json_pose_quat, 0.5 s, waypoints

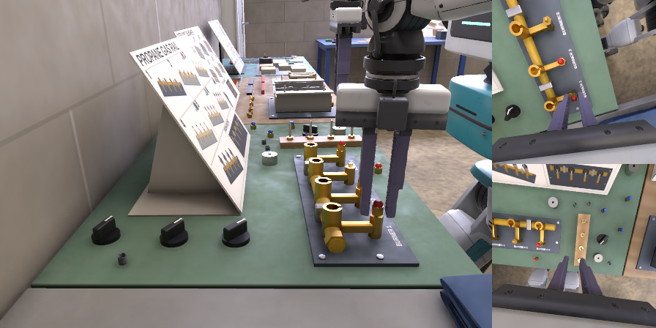R 360 -120 147, 0 0 -100, -4 -100 0, 27. L 376 275 56, 1 1 -100, -98 18 0, 22. Base. Camera 531 757 316, 5 -93 -37, -100 -4 -3
{"right": {"position": [0.360, -0.120, 0.147], "rotation": [0.000, -1.000, 0.022, 0.000], "gripper": 0.027}, "left": {"position": [0.376, 0.275, 0.056], "rotation": [0.004, -0.640, 0.768, 0.001], "gripper": 0.022}, "base": [0.000, 0.000, 0.000]}

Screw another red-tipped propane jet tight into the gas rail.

{"right": {"rotation": [0.000, -1.000, 0.021, 0.000]}, "left": {"position": [0.375, 0.274, 0.056], "rotation": [0.004, -0.654, 0.756, 0.000], "gripper": 0.000}}
